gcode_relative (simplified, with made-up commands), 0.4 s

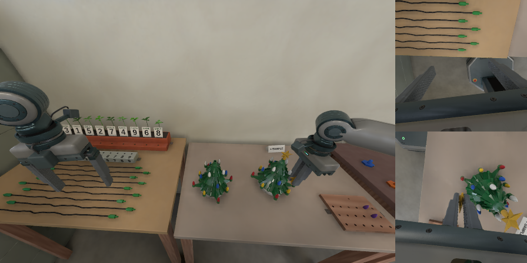R 406 -429 915, 1 -1 -100, 100 -6 1, 12. L 416 300 1014, 0 0 -100, 0 -100 0, 128. Base. Camera 141 -12 1373, 81 -10 -58, -12 -99 0

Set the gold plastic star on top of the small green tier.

T1 G91 G1 X33.8 Y84.8 Z21.6 A0.1 B0.1 C2.1 S10.6
T2 G91 G1 X0.2 Y0.3 Z-0.2
